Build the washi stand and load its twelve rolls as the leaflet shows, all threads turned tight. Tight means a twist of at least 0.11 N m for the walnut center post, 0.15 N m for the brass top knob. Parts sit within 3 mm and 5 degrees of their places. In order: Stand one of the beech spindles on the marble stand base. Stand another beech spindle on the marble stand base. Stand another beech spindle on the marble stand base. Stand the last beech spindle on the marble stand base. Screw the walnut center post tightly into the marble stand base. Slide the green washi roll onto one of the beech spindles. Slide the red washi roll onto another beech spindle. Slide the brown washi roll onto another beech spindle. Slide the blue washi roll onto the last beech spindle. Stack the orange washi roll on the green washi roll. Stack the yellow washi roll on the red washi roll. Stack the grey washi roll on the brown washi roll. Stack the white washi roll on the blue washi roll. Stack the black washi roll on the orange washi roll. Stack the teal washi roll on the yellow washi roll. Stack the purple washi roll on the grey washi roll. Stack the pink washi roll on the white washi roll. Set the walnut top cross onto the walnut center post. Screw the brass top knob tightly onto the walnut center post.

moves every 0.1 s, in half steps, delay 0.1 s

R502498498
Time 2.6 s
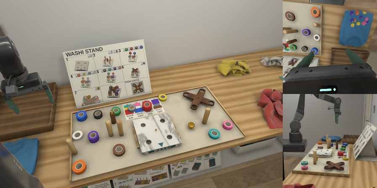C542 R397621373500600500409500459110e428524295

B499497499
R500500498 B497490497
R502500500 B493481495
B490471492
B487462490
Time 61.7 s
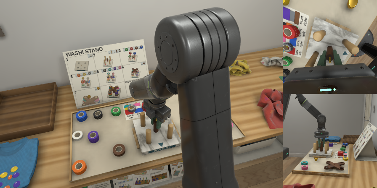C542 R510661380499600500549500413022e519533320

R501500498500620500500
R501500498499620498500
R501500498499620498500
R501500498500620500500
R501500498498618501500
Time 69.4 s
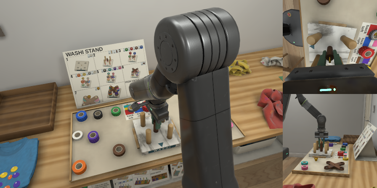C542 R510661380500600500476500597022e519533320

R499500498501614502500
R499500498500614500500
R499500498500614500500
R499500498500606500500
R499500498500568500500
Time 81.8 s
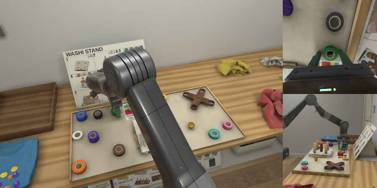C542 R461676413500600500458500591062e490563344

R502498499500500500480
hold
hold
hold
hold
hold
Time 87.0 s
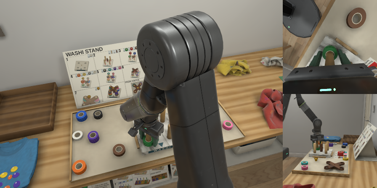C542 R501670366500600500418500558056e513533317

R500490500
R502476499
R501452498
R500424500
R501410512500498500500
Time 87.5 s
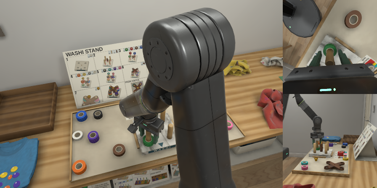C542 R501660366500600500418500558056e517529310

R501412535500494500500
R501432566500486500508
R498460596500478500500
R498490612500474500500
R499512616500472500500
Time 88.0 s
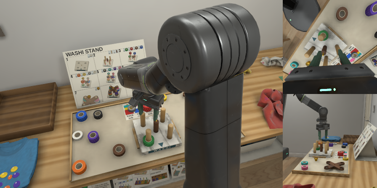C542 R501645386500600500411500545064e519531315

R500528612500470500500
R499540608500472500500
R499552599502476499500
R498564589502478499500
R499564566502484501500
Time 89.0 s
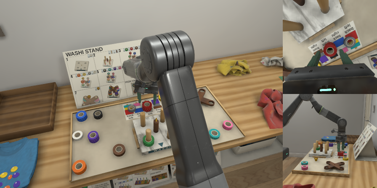C542 R501667420500600500402500518064e512553346

R499500498
hold
hold
hold
R499512496
R499526496
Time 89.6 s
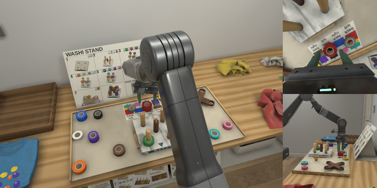C542 R500667420500600500402500518064e512554347

R499532496
R499528498
R499516498
hold
hold
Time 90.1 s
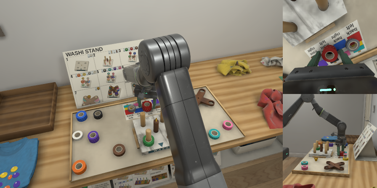C542 R500674420500600500402500518064e510557349

R501498498501500502480
hold
R501500498500500500500
hold
hold
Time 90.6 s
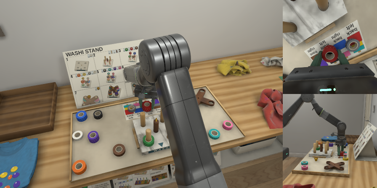C542 R500674420500600500402500518049e511557349

hold
R500498500500500500493
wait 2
R501498498
hold
R501496498
R499486498
R499470498
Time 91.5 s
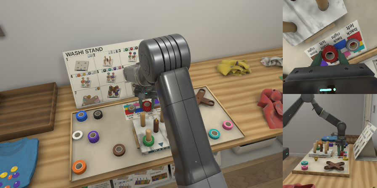C542 R500674420500600500402500518049e511556348

R501448496
R501430489
R495420466500496500500
R491418440500490500500
R489420418500486500500
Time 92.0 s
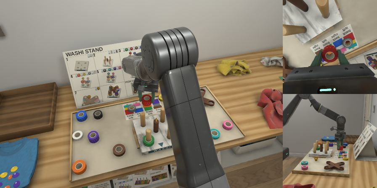C542 R499657415500600500401500516049e513545337

R489428408500484500500
R486444406500484500500
R488462412499486498500
R491488434498490499500
R495508458498494501500
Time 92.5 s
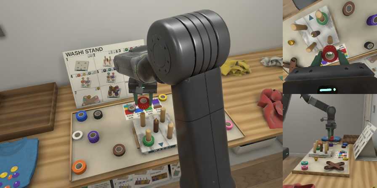C542 R496642392500600501400500502049e517532317

R499512480
hold
R499502498
hold
hold
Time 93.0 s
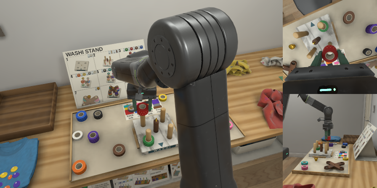C542 R495645388500600500400500501049e517532316

hold
R502512499
R502528499
R501546498
R499560498
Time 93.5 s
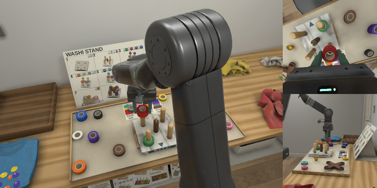C542 R495650388500600500400500501049e515533319

R499574498
R502578499
R502560499
R501536498
R501516496
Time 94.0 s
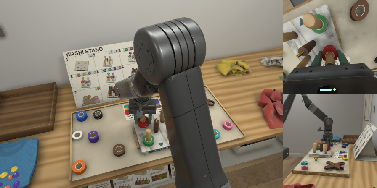C542 R495668388500600500400500501049e510540328

hold
hold
R499502498500500500510
hold
hold
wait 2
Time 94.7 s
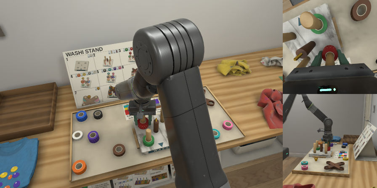C542 R495668388500600500400500501059e510540328

R502498499
R502488499
R501476498
R501452498
R502422499
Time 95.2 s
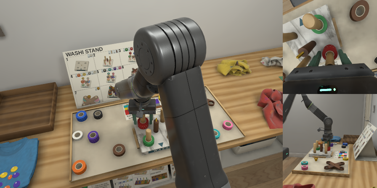C542 R495663388500600500400500501059e511538325

R496410493
R487418483500498500500
R470446462500492500507
R451482438500484500500
R436514420500480500500
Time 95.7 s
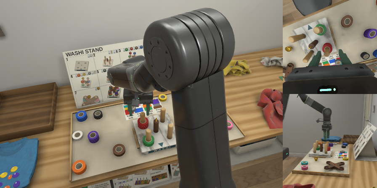C542 R489647380500600500400500494066e514531312

R430538415500478500500
R435554418500478500500
R442566426500480500500
R454566442498486501500
R470556462498492501500
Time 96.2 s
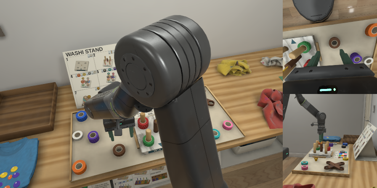C542 R472661360501600500403501476066e503533308

R487538481
R496516493
R502504499501500502500
hold
hold
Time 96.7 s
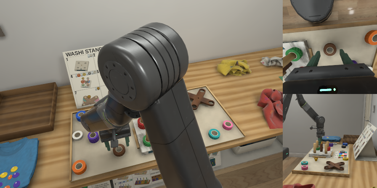C542 R470667358500600500403500475066e499535310

hold
R500518500
R501536502
R501540504
R502534501
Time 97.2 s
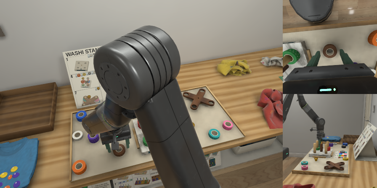C542 R470673359500600500403500475066e496538313

R502520499
hold
hold
R502498499500500500480
R502498499
hold
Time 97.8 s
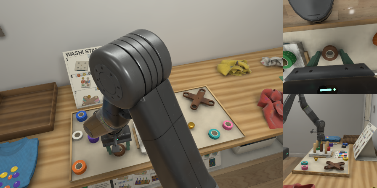C542 R470676359500600500403500475066e494539315

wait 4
R501498498500500500493
hold
hold
hold
R502484499
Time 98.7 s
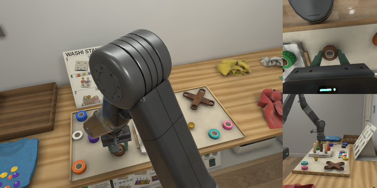C542 R470676359500600500403500475051e494539315

R504464501
R515434502501498502500
R528412505
R552402509500496500500
R576408515499494498500
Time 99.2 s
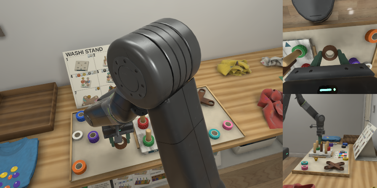C542 R476657360499600500404499473051e507530306

R596422521499490498500
R608440526500490500500
R615456528500490500500
R619470527499488498500
R619488527501488498500
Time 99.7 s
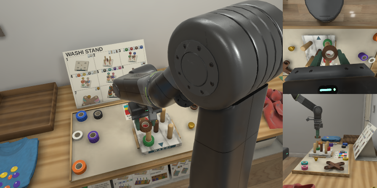C542 R505642367499600500407499464051e525524299

R612502527501488498500
R586518519499492498500
R555528513499496498500
R524522506
R506508500
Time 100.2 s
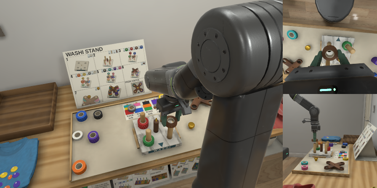C542 R524646372500600500409500458051e530525303

hold
R500500500
hold
hold
R499500498
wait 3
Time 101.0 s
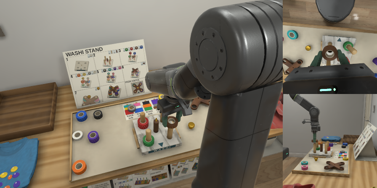C542 R524646372500600500409500458051e530525304

hold
R499500498
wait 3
R499512498
R499528498
R499548498
R500562500
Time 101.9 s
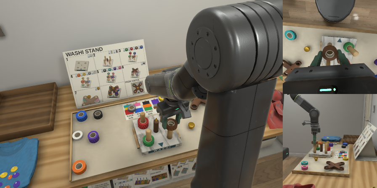C542 R524652371500600500409500458051e528527308

R500574500
R500576500
R501560498
R501538498
R499516498
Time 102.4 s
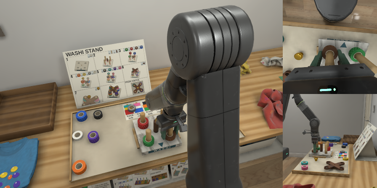C542 R524669372500600500409500458051e524533322

hold
hold
R501502498500500500510
hold
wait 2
R499500498
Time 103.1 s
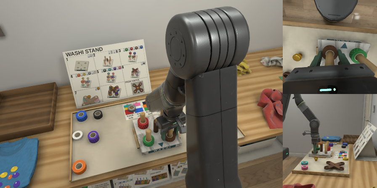C542 R524670372500600500409500458061e523533322

hold
R499494498
R502482499
R502464499
R501432498
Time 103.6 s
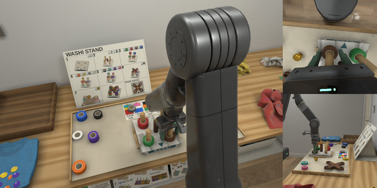C542 R524668372500600500409500458061e525531319

R496406499
R477406506
R452422514500498500505
R418448525500496500500
R391470534500494500500
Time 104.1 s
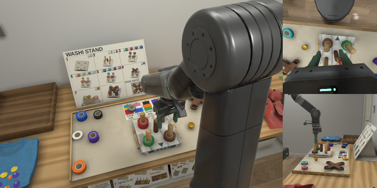C542 R517646374500600500409500458061e526526306

R376490540500494500500
R374502541500494500500
R376510538501494502500
R376516538501494502500
R376522538501494502500
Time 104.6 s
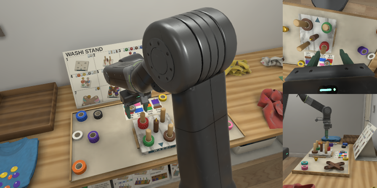C542 R483645385500600500412500452066e509534316

R376526540501492502500
R380528539501492502500
R380530539501494502500
R380534537501494502500
R381538537501494502500
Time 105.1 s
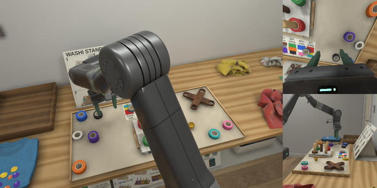C542 R449652396500600500415500447066e489550328

R388542537501494502500
R397546535501494502500
R422544526
R451538517
R479522507
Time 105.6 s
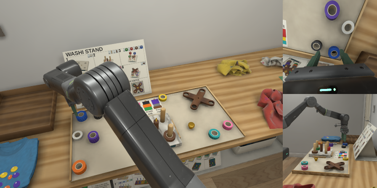C542 R422664404500600500418500443066e473571336

hold
R502498499
hold
hold
hold
hold
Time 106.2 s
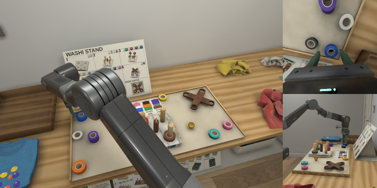C542 R421666405499600500418499443066e472572336

hold
R504498499
hold
R504496499
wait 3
R496506501500500500494
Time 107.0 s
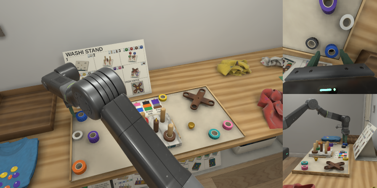C542 R421666405499600500418499443066e472572336

R490514503
R490524503
R494530502
R498528501
R502522499
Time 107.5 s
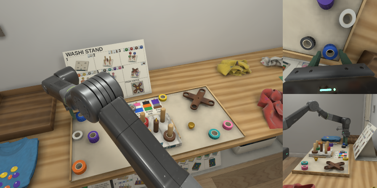C542 R419673406500600500418500443060e470577338

hold
hold
R502498499
R502498499500500500486
hold
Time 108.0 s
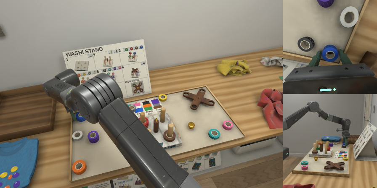C542 R419675406500600500418500443060e469578338

hold
R501498498
hold
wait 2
R502498499502500499494
hold
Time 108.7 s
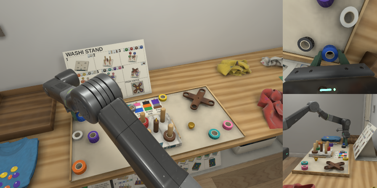C542 R419675406500600500418500443050e469578338

hold
hold
R508482498
R520466497
R550446493
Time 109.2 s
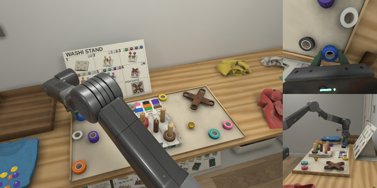C542 R420671406500600501418500443050e471575337

R580436490498502501500
R602434488
R616442486
R624450484499504498500
R626454484
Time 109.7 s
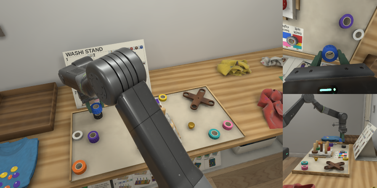C542 R448656403500600500417500445050e489553332

R626460484500504500500
R628462483500504500500
R630466485499504498500
R630468485
R630472485499504498500
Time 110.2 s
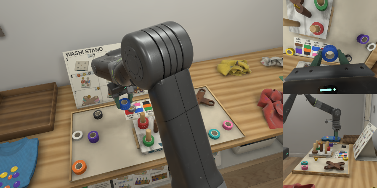C542 R482646399500600500415500448050e509538325

R630476485500504500500
R628484483
R622492485499502498500
R594502488
R564512492499502498500
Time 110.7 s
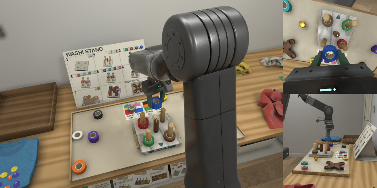C542 R514643395499600500414499450050e524532319

R532510496
R510504497
R499500498
R499500498
hold
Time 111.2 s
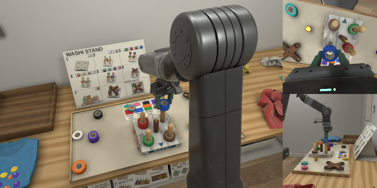C542 R518645394500600500413500450050e525532320

hold
hold
hold
R499500498
R498500499
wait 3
R501510496
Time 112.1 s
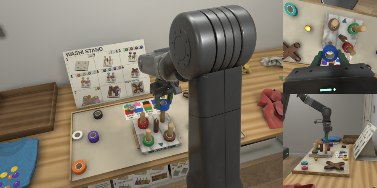C542 R518645395500600499413500450050e525532320

R500526494502500501500
R499546496
R499560498
R499574498
R499576498
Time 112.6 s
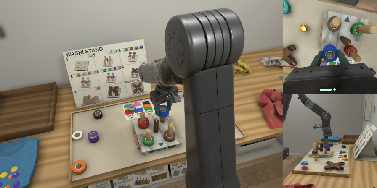C542 R518659394500600500413500450050e523536327

R501560498
R501538498
R501516498
hold
hold
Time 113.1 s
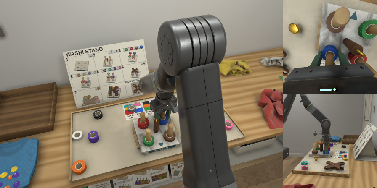C542 R518669394500600500413500450050e521540333

R499500498500500500510
R499498498
R499486498
R500466500
R501436498
R501412498
R497410497
